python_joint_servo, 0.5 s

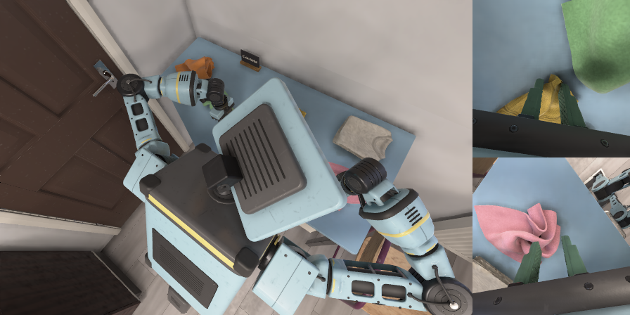R joints 134 66 -76 133 110 -104 10, 364 -275 972, 1 0 -100, -87 50 -1, 31. L joints 142 63 -114 122 97 -76 -34, 441 282 846, 0 -9 -100, 100 0 0, 24. Torso joints 324. Base. Camera 66 -163 1746, 25 30 -92, 59 -80 -10
right.servo_j([2.336, 1.149, -1.327, 2.321, 1.918, -1.815, 0.176])
right.gripper.move(0.031)
left.servo_j([2.482, 1.099, -1.988, 2.121, 1.692, -1.324, -0.593])
left.gripper.move(0.024)
torso.move(0.324)
base.move(0.000, 0.000, 0.000)

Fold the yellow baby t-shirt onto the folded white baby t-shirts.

left.servo_j([2.500, 1.096, -1.976, 2.122, 1.709, -1.349, -0.537])
left.gripper.move(0.036)
